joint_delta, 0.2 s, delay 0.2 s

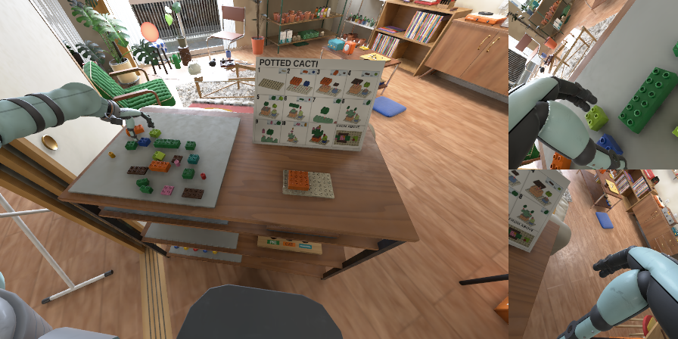R joints 143 98 -103 107 -123 112 -158, 448 -366 374, -8 3 -100, 90 -42 -8, 81, tips 13 -10 103, 18 89 104, 3 90 105. L joints 80 80 -88 65 128 -44 -5, 614 487 80, -1 -1 -100, -99 17 1, 69, tips 13 2 104, 20 -80 105, 5 -80 105. Torso joints 227. Base. Head 7 43. Camera 150 11 495, 62 9 -78, 12 -99 -2

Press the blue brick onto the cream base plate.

R500500500500500501500500t500500500 L470467506415503517495501t500501500i500500500m500500500 E500500
